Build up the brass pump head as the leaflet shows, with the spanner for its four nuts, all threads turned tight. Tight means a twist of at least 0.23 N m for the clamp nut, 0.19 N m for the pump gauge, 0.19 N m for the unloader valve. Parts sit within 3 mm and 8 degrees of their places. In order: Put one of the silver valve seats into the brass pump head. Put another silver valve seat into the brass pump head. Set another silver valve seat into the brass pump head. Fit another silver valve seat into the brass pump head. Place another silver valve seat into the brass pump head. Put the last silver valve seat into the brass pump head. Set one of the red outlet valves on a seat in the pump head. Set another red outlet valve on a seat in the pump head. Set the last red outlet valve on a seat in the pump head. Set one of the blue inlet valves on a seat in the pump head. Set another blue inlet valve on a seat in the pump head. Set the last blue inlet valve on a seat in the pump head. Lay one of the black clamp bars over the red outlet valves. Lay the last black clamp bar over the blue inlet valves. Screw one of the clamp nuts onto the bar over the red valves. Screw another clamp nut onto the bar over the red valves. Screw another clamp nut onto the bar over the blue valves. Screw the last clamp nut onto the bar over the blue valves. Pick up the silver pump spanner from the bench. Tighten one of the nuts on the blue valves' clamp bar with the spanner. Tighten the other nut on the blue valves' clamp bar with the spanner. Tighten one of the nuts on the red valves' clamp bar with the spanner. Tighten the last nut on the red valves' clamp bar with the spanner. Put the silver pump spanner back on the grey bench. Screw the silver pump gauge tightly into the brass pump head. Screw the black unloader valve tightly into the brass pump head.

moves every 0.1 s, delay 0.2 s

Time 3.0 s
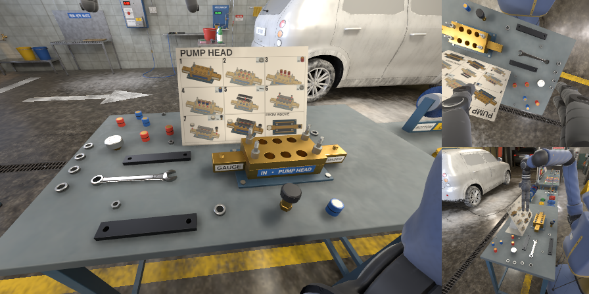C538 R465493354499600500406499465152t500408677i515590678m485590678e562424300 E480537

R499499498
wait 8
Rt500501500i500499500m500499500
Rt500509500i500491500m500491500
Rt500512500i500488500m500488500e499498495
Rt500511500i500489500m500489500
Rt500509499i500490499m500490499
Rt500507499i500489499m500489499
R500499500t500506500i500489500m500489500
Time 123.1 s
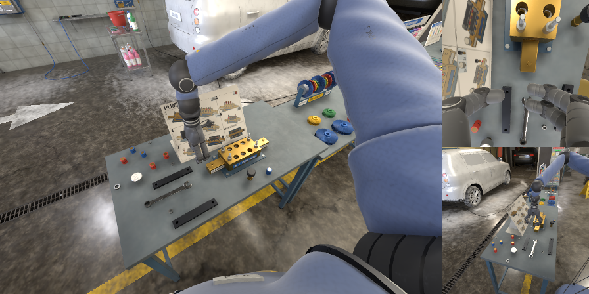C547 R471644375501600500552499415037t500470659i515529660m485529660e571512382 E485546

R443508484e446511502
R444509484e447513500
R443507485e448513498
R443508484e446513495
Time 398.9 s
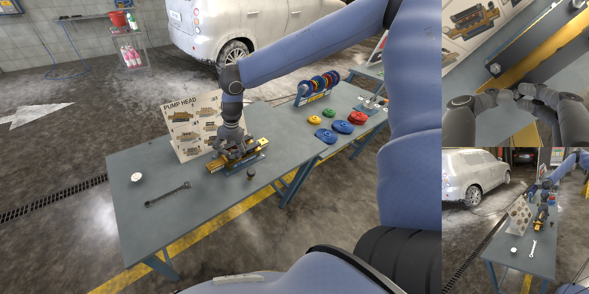C547 R510649380500600500599500487005t500485658i515513660m485513660e604510372 E485546

R500499499500506500500t500501499i500499499m500499499
R499499499500519500500t500504498i500498498m500499498
R498499499500533500500t500505498m500499498
R499499499500544500500t500506498i500497498m500496498e505509501
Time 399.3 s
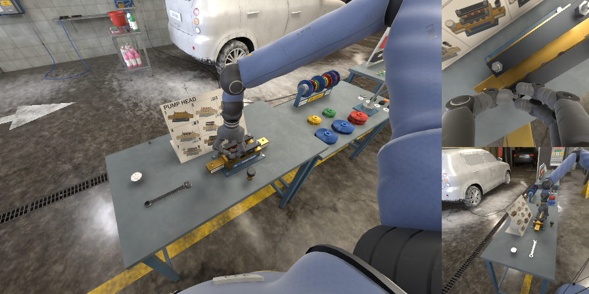C547 R510648380500600500599500489003t500484659i515510661m485509661e604510372 E485546

R500499499500549500500i500496498
R500499499500551500500t500506497i500495497m500495497e504510501
R500499499500551500500
R500499499500551500500e505509500
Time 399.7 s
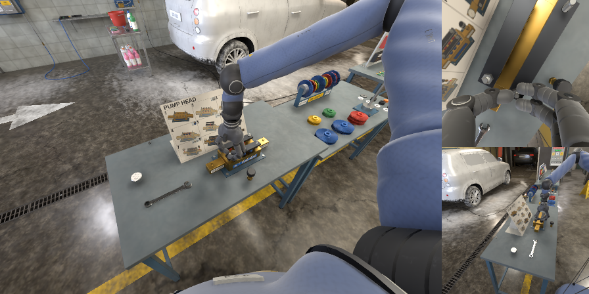C547 R510649380500600500578500437003t500486659i515511661m485511661e606513373 E485546

R500499498500551500500
R500499498500551500500
R499499498500551500500e504510501
R499499498499551499500
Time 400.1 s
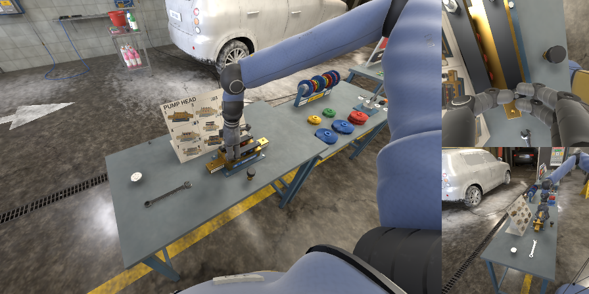C547 R510648380499600500515500401003t500486659i515511661m485511661e608516373 E485546

R499499498499551500500e504507500
R499499498500552500500
R499499498500551500500
R499499498500550500500e504511501
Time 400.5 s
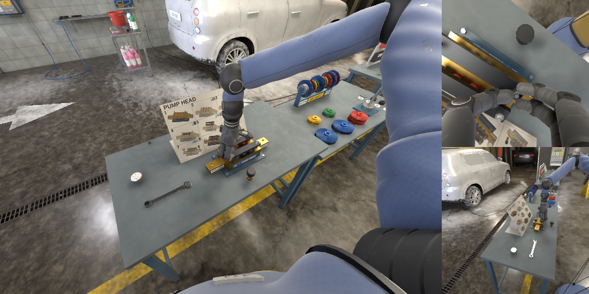C547 R511649380500600500445499416003t500486659i515511660m485511660e609519373 E485546

R499499498500549500500
R498499498500549500500e504507500
R498499498500549500500
R498499498500548500500
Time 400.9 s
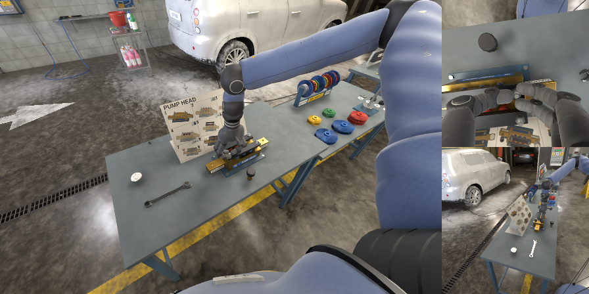C547 R511649380500600500404500474003t500485659i515511660m485511660e610522374 E485546

R498499498500543500500e503506500
R498499498500538500500
R498499498500533500500
R498499499500530500500
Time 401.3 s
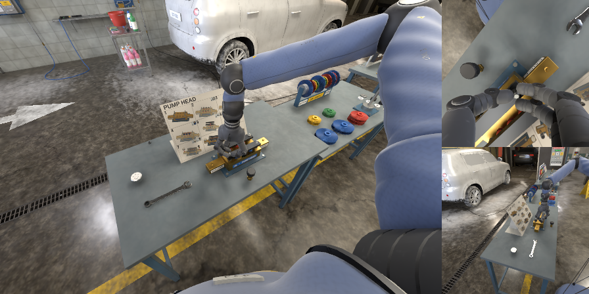C547 R511649380500600500408500540003t500485659i515511660m485511660e611524374 E485546

R498499499500529500500e502504500
R498499499500529500500
R498499499500529500500
R498499499500524500500t500504498i500497498m500497498
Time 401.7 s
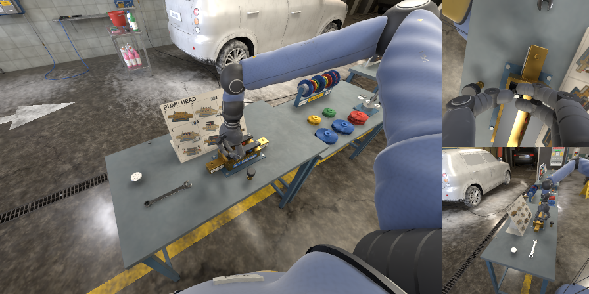C547 R511649380500600500435500576003t500485659i515511660m485510660e611526374 E485546

R498499499500513500500t500501500i500499500m500499500
Rt500499500i500501500m500501500
Rt500497500i500503500m500503500
R498499499501500500500t500496500i500505500m500504500
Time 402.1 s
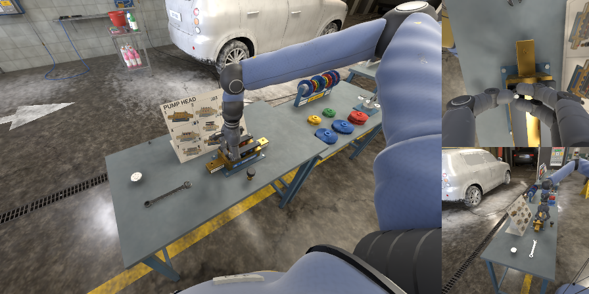C547 R511649379500600499463500593003t500485659i515511660m485511660e612528374 E485546

Rt500495500i500506500m500507500
R500498499500500500500t500497500m500505500
Rt500499500
hold
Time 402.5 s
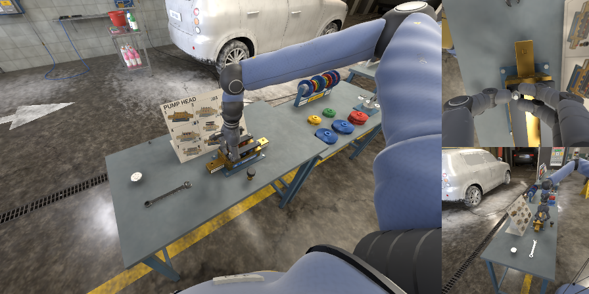C547 R510649379500600500463500593011t500482659i515515660m485514660e612528374 E485546

R499499499
hold
hold
R499493498
R499487498
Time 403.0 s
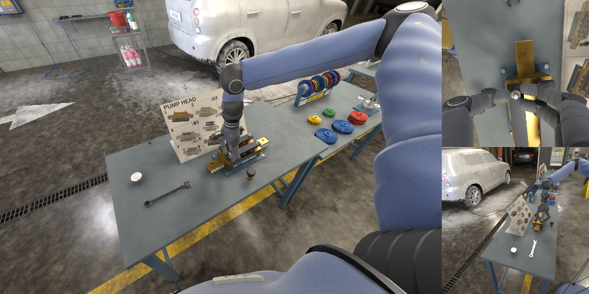C547 R511649380500600500463500593015t500481659i515518660m485518661e612528374 E485546

R496486499500497500500e501490498
R492489499500492500500e494493501
R483491499500485500500e485495505
R474492500500477500500t500497500i500504500m500503500e477494508
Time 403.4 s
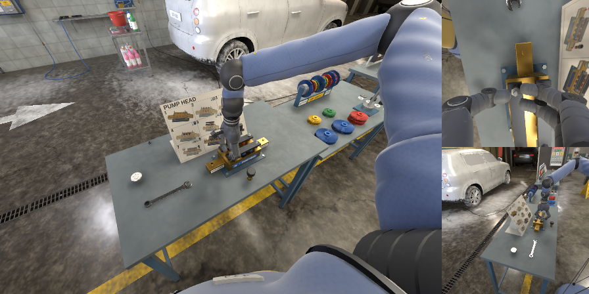C547 R510645380499600500460500592015t500481659i515518660m485518661e612525374 E485546

R465493501500468500500t500493500i500507500m500507500e467493511
R458492500501462500500t500494500e461492512
R453493500501458500500e456490512
R451493500500455500500e453491511
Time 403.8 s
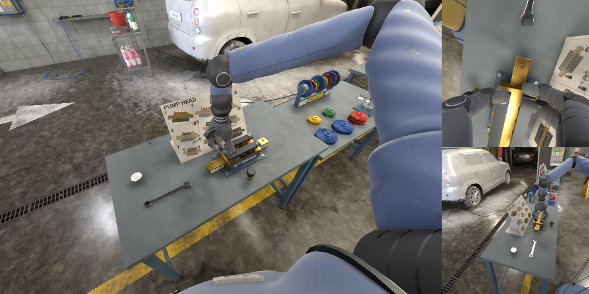C547 R498642380500600499430500571023t500477659i515522660m485521661e602522377 E485546

R451494500500454500500e453491509
R451494500500454501500e454490506
R451495500501454501500e453490504
R451495500501454501500e453491503
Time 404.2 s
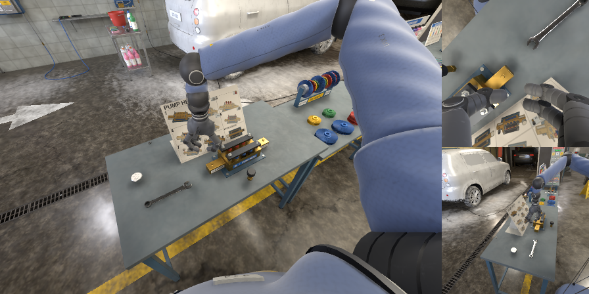C547 R479640380500600499401500515028t500474659i515524661m485524661e582517381 E485546

R451495500501454500500e451490501
R451495501500454500500e452490499
R452496501500454500500e453491497
R453495503500455501500e454491495
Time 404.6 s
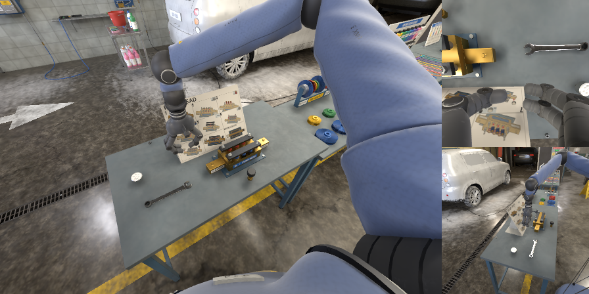C547 R458638381500600500413500450028t500474659i515524661m485525661e561512382 E485546

R453495504501454501500e454490493
R454495506501454501500e454490491
R456496510501454501500e455491490
R458495513500454501500e457490488
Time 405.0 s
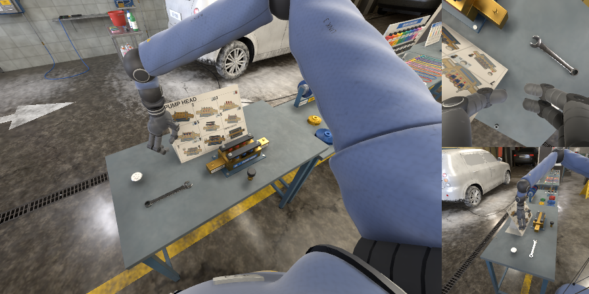C547 R439637383500600500462500407028t500474659i515524661m485525661e541507380 E485546

R461496517500454501500e457489486
R463495520501454501500e458491485
R466495526501454501500e459493485
R469497531501454500500e459496484
